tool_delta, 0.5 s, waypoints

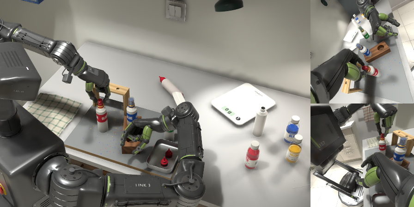R -83 1068 962, -54 63 -56, -74 -5 67, 23, tips 16 20 124, 15 74 126, 6 43 74, -10 40 66, -21 39 59. L -196 1020 1146, 0 100 0, -100 0 -7, 7, tips 15 -32 124, 16 -64 125, 7 -45 64, -10 -41 57, -22 -41 51. Base. Camera 1187, 0 67 74, 100 0 0

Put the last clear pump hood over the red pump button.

R500500500500500500499t500500500m500500500r500499499l500500499 L495500478500502500510t500507500i499495500m500501509r500501508l501502508
